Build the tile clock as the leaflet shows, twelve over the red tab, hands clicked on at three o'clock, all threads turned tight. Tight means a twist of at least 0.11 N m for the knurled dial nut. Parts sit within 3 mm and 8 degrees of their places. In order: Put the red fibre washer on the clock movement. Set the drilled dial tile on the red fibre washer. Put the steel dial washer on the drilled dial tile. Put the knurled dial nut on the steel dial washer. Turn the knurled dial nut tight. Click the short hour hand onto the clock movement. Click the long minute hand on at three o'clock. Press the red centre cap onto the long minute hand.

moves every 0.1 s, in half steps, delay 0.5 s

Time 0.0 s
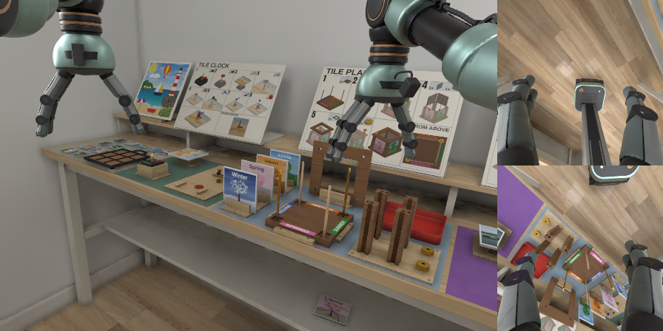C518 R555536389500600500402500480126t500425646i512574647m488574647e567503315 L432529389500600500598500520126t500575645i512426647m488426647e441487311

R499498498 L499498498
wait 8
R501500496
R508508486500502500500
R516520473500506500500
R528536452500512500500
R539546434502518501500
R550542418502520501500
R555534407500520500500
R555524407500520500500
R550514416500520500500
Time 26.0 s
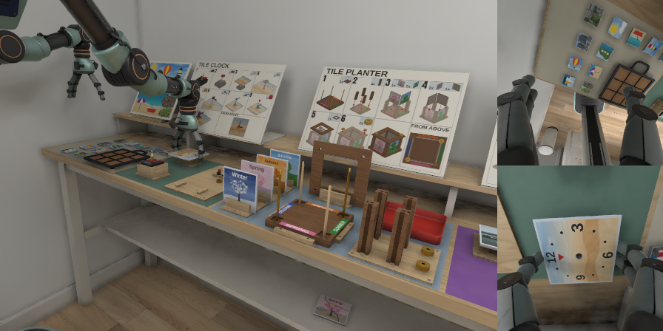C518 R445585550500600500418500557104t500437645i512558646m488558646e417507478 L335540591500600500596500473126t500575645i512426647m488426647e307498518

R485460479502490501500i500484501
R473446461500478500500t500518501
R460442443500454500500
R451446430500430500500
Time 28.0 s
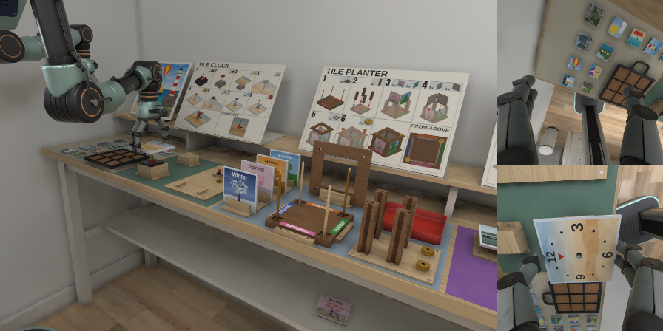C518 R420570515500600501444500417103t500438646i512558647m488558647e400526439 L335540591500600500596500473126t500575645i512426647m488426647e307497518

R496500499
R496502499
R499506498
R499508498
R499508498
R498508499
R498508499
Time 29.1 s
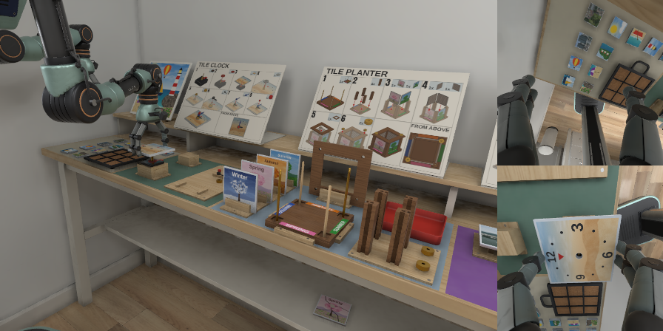C518 R420573515500600500444500417103t500438646i512558647m488558647e399526439 L335540591500600500596500473126t500575645i512426647m488426647e307498518

R499508498
R499508498
R498508499
R498508499
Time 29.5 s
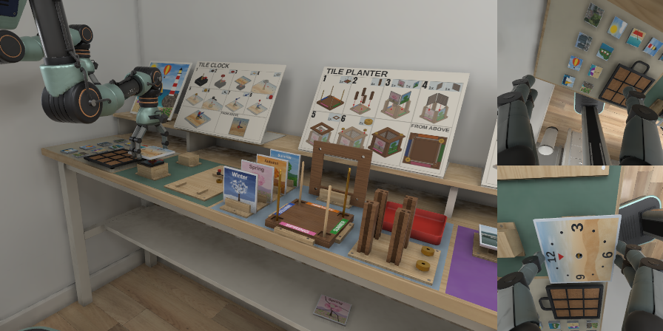C518 R420575515500600500444500417103t500438646i512558647m488558647e399526439 L335540591500600500596500473126t500575645i512426647m488426647e307498518

R499506498
R499506498
R499508498
R498508499
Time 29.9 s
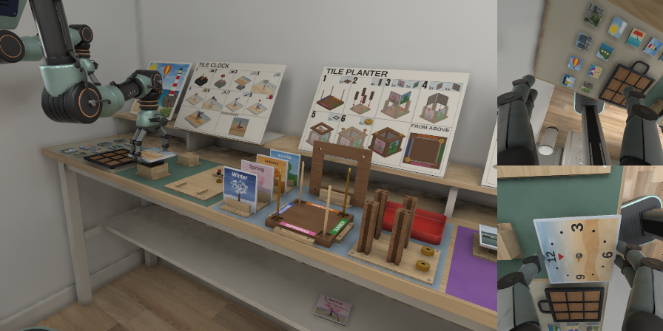C518 R420577515500600500444500417103t500438646i512558647m488558647e399526438 L335540591500600500596500473126t500575645i512426647m488426647e307498518

R499506498
R499502498
hold
hold
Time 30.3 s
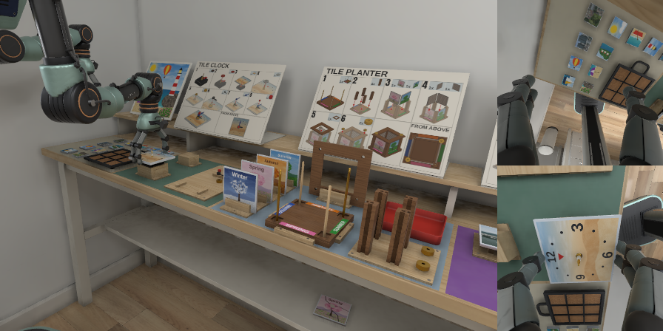C518 R420580515500600500444500417103t500438646i512558647m488558647e399526438 L335540591500600500596500473126t500575645i512426647m488426647e307498518

Rt500511501i500491501m500491501
Rt500502500i500498500m500498500
Rt500499500i500501500m500501500
R500494500t500498500i500503500m500503500
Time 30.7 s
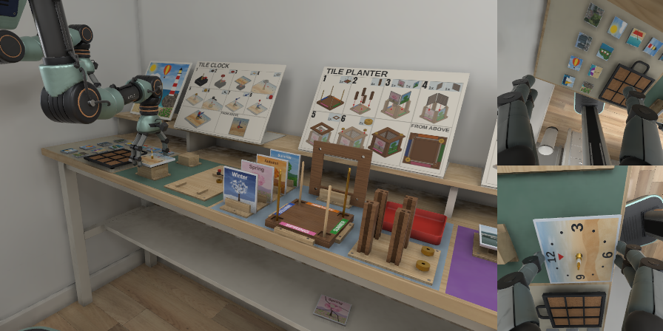C518 R420581515500600500444500417103t500438646i512558647m488558647e399526438 L335540591500600500596500473126t500575645i512426647m488426647e307498518

R500486500t500497500i500504500m500504500
R499476498t500495500i500506500m500506500
R499470498t500495500i500507500m500507500
R499470498i500506500m500506500
R501480498
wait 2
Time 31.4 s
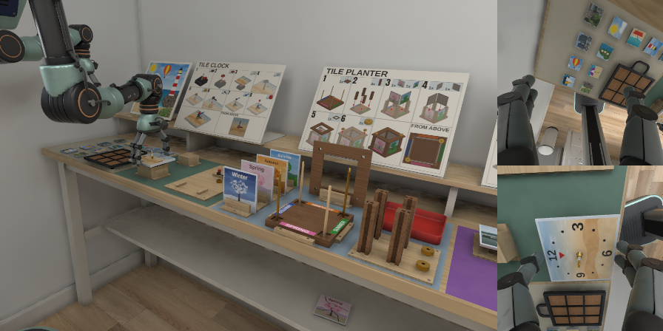C518 R420580515500600500444500417110t500434646i512562647m488562647e399526438 L335540591500600500596500473126t500575645i512426647m488426647e307498518

hold
R509492498t500505500i500496500m500496500
R523484498t500513500i500488500m500489500
R552486500500506500500m500489500
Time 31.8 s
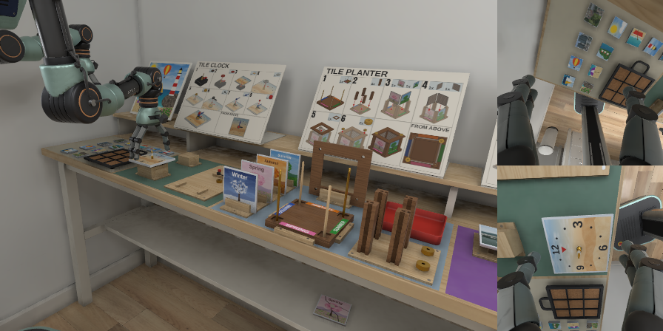C518 R420575515500600501444500417122t500430646i512569647m488569647e399526438 L335540591500600500596500473126t500575645i512426647m488426647e307498518

R577496501500514500500t500508500i500489500m500489500
R600506499500534500500t500505500i500489500m500489500
R608512501500556500500t500504500i500489500m500489500
R612516500500576500500t500505499i500489497m500489498
R610520500502588501500t500507500i500489492m500489493
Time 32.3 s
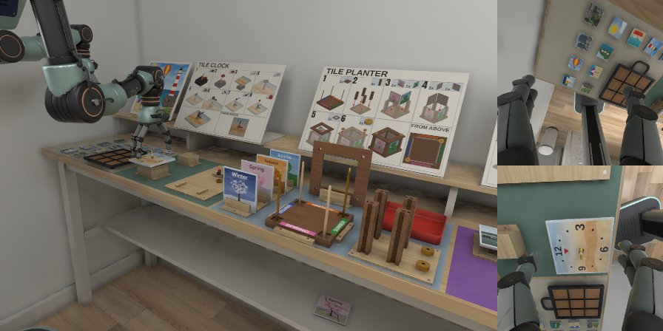C518 R422573515500600500444500417111t500436646i512564647m488564647e402526439 L335540591500600500596500473126t500575645i512426647m488426647e307498518

R608524499502594501500t500508500i500488487m500488488
R608528499500596500500t500509497i500488487m500488486
R602532499501596498500t500509493i500489491m500489490
R591536501501596498500t500509490i500489496m500490495
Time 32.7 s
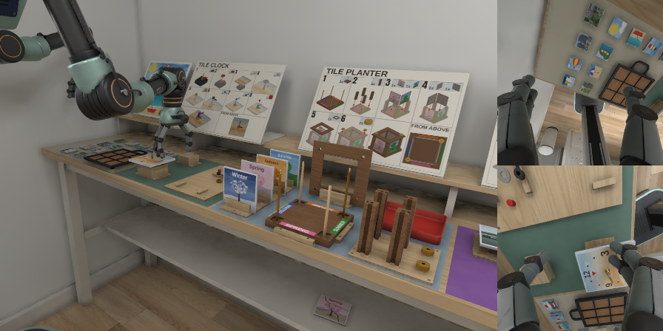C518 R442575516500600500426500433088t500445646i512550647m488550647e420522439 L335540591500600500596500473126t500575645i512426647m488426647e307498518

R568536500501588498500t500512487i500491499m500491499
R552534500501582498500t500510490i500495500m500495500
R530526498501560498500t500508494i500496500m500495500
R513520497501540498500t500506498
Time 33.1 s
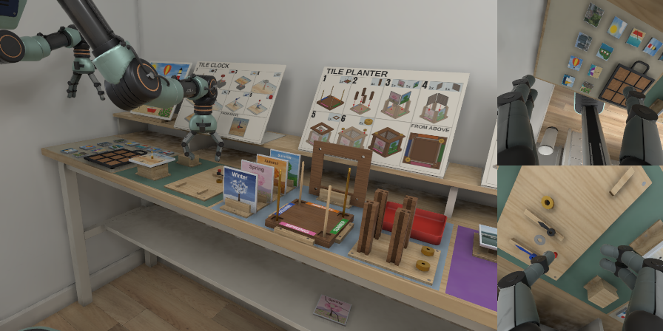C518 R466580516499600500400499494063t500454645i512534635m488534636e434515443 L335540591500600500596500473126t500575645i512426647m488426647e307498518

R501512498501520498500t500505500
R498504499t500505500
Rt500504500
Rt500506498i500497498m500497498
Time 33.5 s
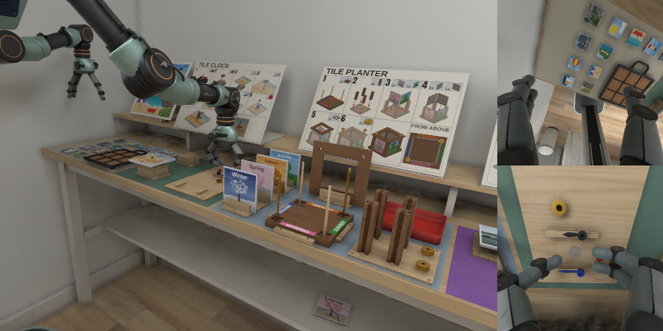C518 R482589516499600500418500557038t500468631i512523631m488523631e439509452 L335540591500600500596500473126t500575645i512426647m488426647e307498518

R497498497t500501500i500499500m500499500
Rt500503499i500496499m500497499
Rt500500501i500501501m500501501
hold
